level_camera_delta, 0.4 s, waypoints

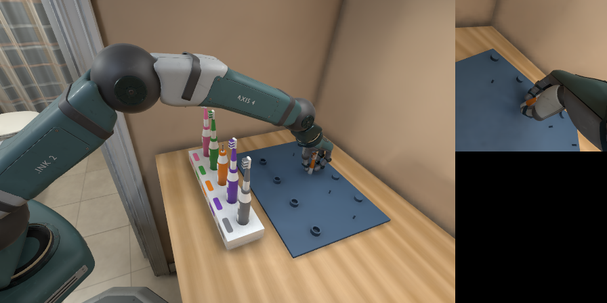R 264 450 522, -1 100 3, 94 0 34, 13, tips 15 32 124, 21 61 125, 4 60 125. Base. Camera 485, 1 61 79, 100 -2 0

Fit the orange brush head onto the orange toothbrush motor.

R500500500500500500489t500504500i500496500m500492500 B500500500
